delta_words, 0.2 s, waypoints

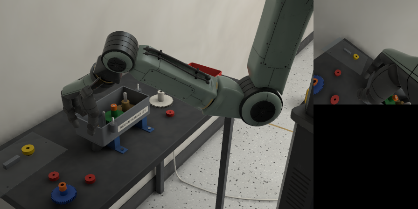R -191 577 826, 0 100 0, -80 0 59, 19, tips 19 30 149, 20 82 150, 8 53 89, -13 48 79. Camera 1528, 0 53 85, 100 0 0

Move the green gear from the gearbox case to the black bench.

R right 16 up 12 away 47 tipaway 0 close 1t500500500i500501500m500500500r500500500
